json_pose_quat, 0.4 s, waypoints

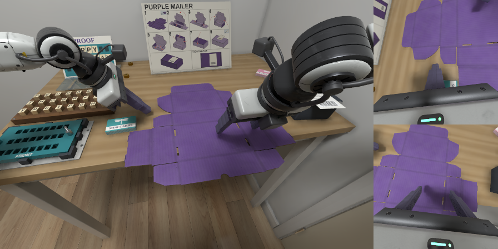R 455 -113 51, 46 10 -88, 23 -97 1, 92. L 538 168 30, 37 -39 -84, -89 -40 -21, 0. Base. Head 4 44. Camera 152 6 342, 72 5 -70, 7 -100 0
{"right": {"position": [0.455, -0.113, 0.051], "rotation": [0.025, -0.963, -0.113, -0.244], "gripper": 0.092}, "left": {"position": [0.538, 0.168, 0.030], "rotation": [0.055, 0.791, -0.544, 0.275], "gripper": 0.000}, "base": [0.000, 0.000, 0.000], "head": [0.068, 0.769]}

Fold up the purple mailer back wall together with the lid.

{"right": {"position": [0.401, -0.066, 0.026], "rotation": [0.032, -0.949, -0.110, -0.293], "gripper": 0.128}, "left": {"position": [0.568, 0.175, 0.025], "rotation": [0.184, 0.773, -0.483, 0.368]}, "head": [0.070, 0.769]}
